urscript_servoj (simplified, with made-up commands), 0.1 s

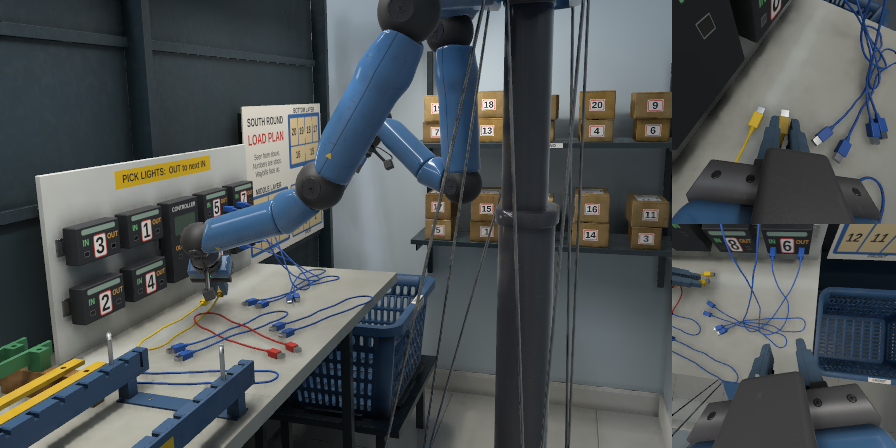R joints 28 -12 138 21 -102 -34, 400 -300 245, 48 13 -87, 25 -97 0, 34. L joints -3 24 49 48 -66 -90, 599 39 47, 19 -69 -70, -97 -26 0, 15. Torso joints 801. Base. Camera -189 1410 495, 33 -93 -19, -94 -33 -3
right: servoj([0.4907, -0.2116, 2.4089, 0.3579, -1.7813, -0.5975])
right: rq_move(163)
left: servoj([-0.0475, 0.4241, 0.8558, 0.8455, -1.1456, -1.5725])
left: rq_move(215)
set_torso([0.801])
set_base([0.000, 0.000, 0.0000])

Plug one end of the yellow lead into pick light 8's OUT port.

right: servoj([0.4927, -0.2114, 2.4083, 0.3589, -1.7814, -0.5990])
left: servoj([-0.0744, 0.3123, 1.1606, 0.7700, -1.1800, -1.3160])
left: rq_move(254)
set_base([0.000, 0.000, -0.0002])
